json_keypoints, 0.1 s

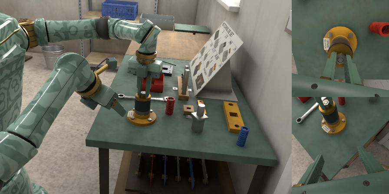R 545 15 131, 30 57 -77, 89 -47 0, 74. L 611 178 111, 1 0 -100, 99 -10 0, 18. Base. Camera 743 -623 535, -13 87 -48, 98 19 7
{"right": {"points": [509.5, -53.0, 223.5, 503.5, 36.9, 131.4, 586.4, -6.7, 131.1]}, "left": {"points": [610.6, 177.3, 231.3, 630.2, 176.0, 111.4, 592.3, 179.8, 111.2]}, "base": [0.0, 0.0, 0.000]}

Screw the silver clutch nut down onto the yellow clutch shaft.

{"right": {"points": [509.3, -52.7, 223.6, 503.2, 37.2, 131.5, 586.1, -6.4, 131.2]}, "left": {"points": [610.4, 177.4, 230.8, 619.3, 173.0, 110.8, 602.6, 184.1, 110.8]}}
